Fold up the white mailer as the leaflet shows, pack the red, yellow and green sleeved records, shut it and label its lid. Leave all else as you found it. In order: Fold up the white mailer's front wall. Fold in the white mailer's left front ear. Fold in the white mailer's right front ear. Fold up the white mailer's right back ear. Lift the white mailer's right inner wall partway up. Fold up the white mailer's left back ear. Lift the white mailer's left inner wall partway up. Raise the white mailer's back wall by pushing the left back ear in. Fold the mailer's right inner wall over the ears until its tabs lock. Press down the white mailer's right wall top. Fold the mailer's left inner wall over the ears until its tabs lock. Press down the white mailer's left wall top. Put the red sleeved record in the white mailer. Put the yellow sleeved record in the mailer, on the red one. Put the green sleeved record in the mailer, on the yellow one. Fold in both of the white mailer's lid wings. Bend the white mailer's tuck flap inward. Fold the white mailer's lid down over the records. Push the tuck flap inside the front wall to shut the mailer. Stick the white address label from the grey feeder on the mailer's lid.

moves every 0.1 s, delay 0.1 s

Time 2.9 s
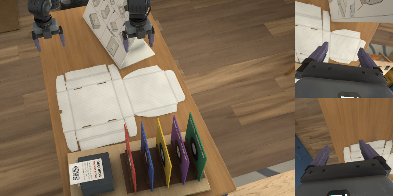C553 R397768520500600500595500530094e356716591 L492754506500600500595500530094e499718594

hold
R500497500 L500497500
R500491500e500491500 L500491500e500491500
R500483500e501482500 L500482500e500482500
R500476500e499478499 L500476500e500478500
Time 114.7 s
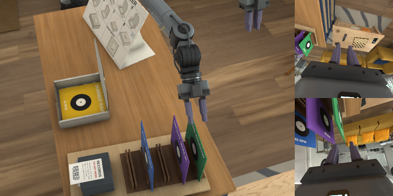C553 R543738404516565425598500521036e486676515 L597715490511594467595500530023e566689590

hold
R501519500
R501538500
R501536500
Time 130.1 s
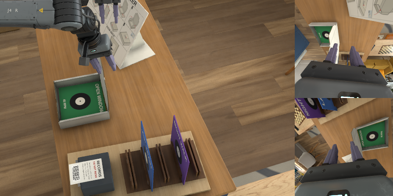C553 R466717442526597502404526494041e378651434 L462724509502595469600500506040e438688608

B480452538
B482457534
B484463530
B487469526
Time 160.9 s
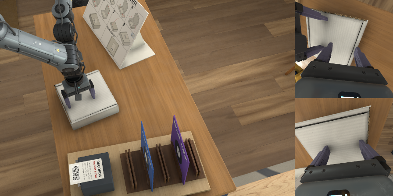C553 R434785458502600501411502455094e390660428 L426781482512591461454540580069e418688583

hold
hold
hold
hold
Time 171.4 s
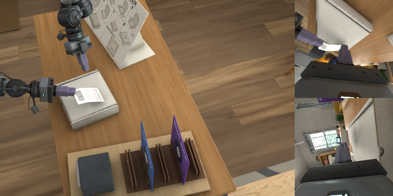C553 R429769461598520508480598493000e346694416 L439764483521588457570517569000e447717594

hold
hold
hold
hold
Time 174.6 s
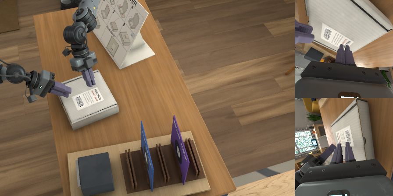C553 R424774461578562506441577477013e342682408 L443774473521588458570516569013e448717583

R520510497507494515500 L482480534500500500540
R519509497504491515500 L482483537
R512506497490480506500 L482483537
R504502499476467496500e514492496 L483485534
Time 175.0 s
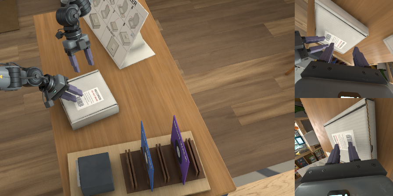C553 R433778459563576518430565472028e350675404 L436764489522588458570516569060e449716597

R497502501469461492500e512494497 L489492521
R499500500468461491500 L497498506
R501500499468461490500 L500500499
R500500500468460490500e502499500
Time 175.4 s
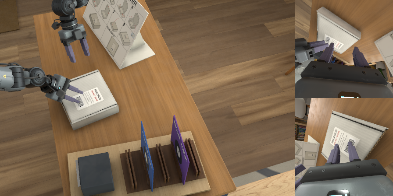C553 R433778459561577519470544415028e355672402 L432761496522588458570516569060e452714604

R499501501469460490500e497501501
R499501500471463491500e498502501
R500500500481477494500
hold
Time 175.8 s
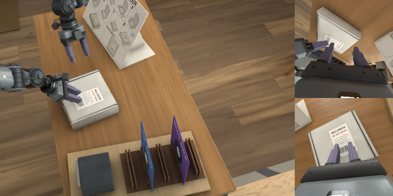C553 R433778459562576519527502404028e355672402 L432761496522588458570516569060e452713604

R500500500
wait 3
R501500500
R501500501
hold
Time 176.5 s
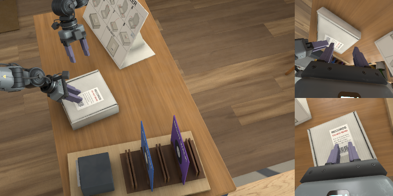C553 R433778459562576519529500404028e356672402 L432761496522588458570516569060e452714604

hold
hold
R500509500
R500517500
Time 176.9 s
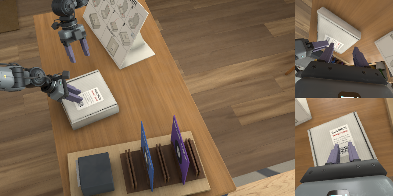C553 R433780459562576519529500404028e356673403 L432761496522588458570516569060e452714604

R500518500
R500515500
R499510499
R498509500
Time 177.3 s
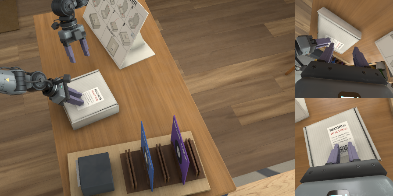C553 R434783459563576519529500404028e358676404 L432761496521588458570516569060e452713604

R498502499
R501495501
R513491507
R525492512
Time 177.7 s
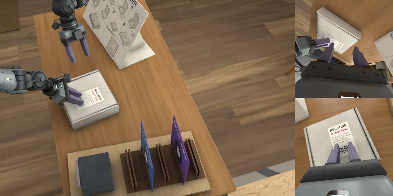C553 R434782460562576519529500404028e357675404 L432761496521588458570516569060e452714604

R523499511
R510507506
R501512502
R500512500 L499500500
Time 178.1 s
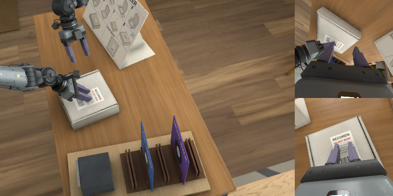C553 R441783463562576519529500404028e363677405 L432761496522588458570516569060e452714604

R500510500
R500509500
R500502500
R502495501
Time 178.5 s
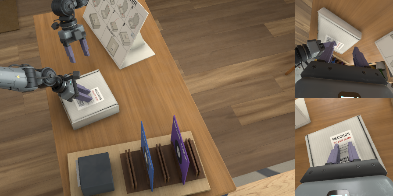C553 R442783464562576519529500404028e364678406 L432761496522588458570516569060e452713604

R514491507
R525492512e522500504
R522500511
R511507505
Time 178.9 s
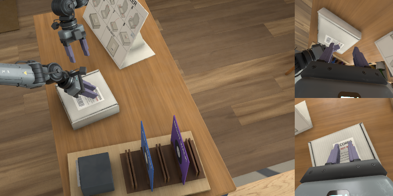C553 R449780467562576519529500404028e368678406 L432761496522588458570516569060e452714604

R501512502
R500512500
R500510500
hold
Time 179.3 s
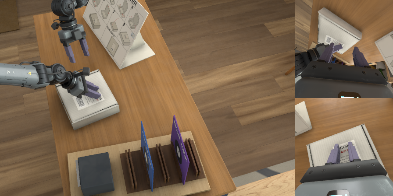C553 R450783468562576519529500404028e371680408 L432761496521588458570516569060e452713604

hold
hold
R500501500
R499489500499500501532
R495472497
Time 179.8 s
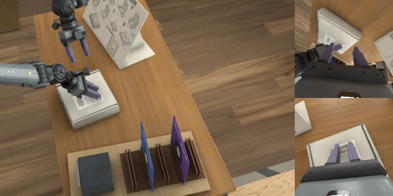C553 R450782468562576519529500404028e371680408 L432761496522588458570516569060e452714604

R489461491
R484461484
R480466479
R478471474
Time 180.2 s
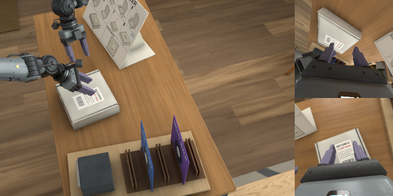C553 R445767463562576518529500404060e363671402 L432761496521588458570516569060e452714604

R477474471
R477476470
R478478472
R487487483
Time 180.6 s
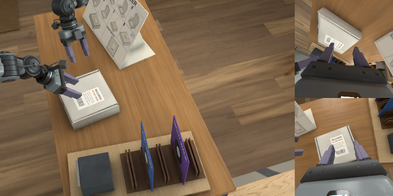C553 R433754449562576518529500404060e340656399 L432761496521588458570516569060e452714604

R496496495
hold
hold
hold
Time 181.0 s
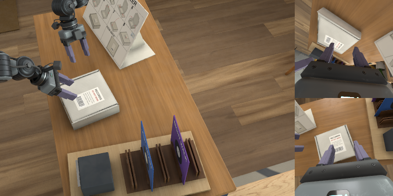C553 R432753448562576519529500404060e338655399 L432761496522588458570516569060e452714604

hold
hold
hold
hold
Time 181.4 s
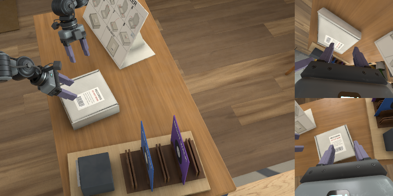C553 R432753448562576519529500404060e339655399 L432761496522588458570516569060e452714604

hold
hold
hold
hold
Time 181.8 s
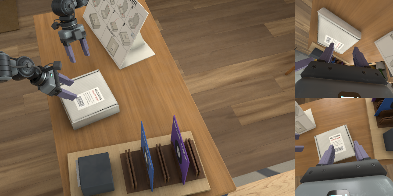C553 R432753448562576519529500404060e339655399 L432761496522588458570516569060e452714604

done
